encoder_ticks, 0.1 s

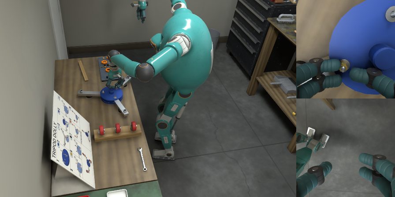R joints 70 97 -41 131 -69 96 -62, 307 -310 210, 0 0 -100, 47 -88 0, 40, tips 0 -29 145, 12 28 146, -12 28 146. L joints 63 83 -63 119 -93 79 97, 374 319 37, -1 -1 -100, 70 72 -1, 10, tips 0 14 130, 12 -14 131, -12 -12 130. Torso joints 483. Base. Camera 46 1694 1187, 6 -75 -66, -99 -13 5
2849,3147,1581,3537,1266,3136,1342,40,0,-29,145,12,28,146,-12,28,146,2762,2995,1332,3406,988,2943,3149,10,0,14,130,12,-14,131,-12,-12,130,483,0,0,2048

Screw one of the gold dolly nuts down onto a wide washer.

2849,3147,1581,3537,1266,3136,1341,39,0,-29,145,12,27,146,-12,28,146,2764,2993,1331,3412,981,2943,3153,3,0,9,130,12,-13,130,-12,-8,130,483,0,0,2048
